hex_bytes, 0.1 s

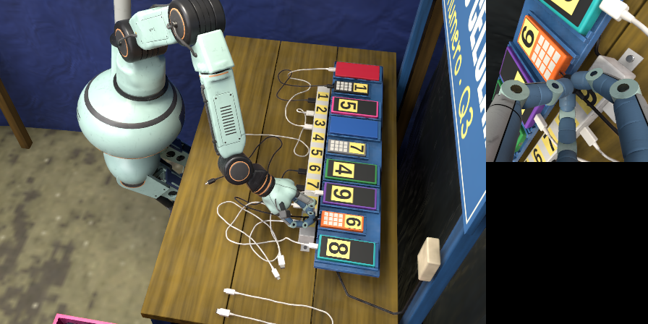R 161 1146 728, 76 63 -16, -61 78 14, 1, tips 0 -1 140, 10 7 145, -10 6 145. Base. Camera 1232, -1 78 62, 100 1 0

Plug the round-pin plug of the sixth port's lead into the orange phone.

800800800800800800D78800800800800800800800800800800800800
